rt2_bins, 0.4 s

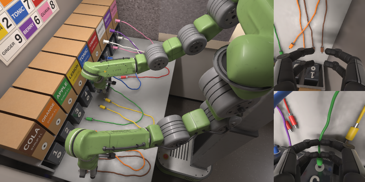R 592 -16 902, 3 -35 -94, 0 94 -35, 0, tips 18 -6 131, 18 9 130, -18 9 130, -18 -9 130. L 462 415 1004, 16 3 -99, -20 98 -1, 24, tips 18 20 131, 18 -20 131, -18 -20 131, -18 20 131. Base. Camera 221 503 1721, 19 -53 -83, -96 -27 -4

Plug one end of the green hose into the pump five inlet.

0 115 129 124 128 128 128 255 128 128 128 128 127 128 128 128 128 128 128 128 131 128 127 128 129 128 206 128 128 128 128 128 128 128 128 128 128 128 128 129 128 128
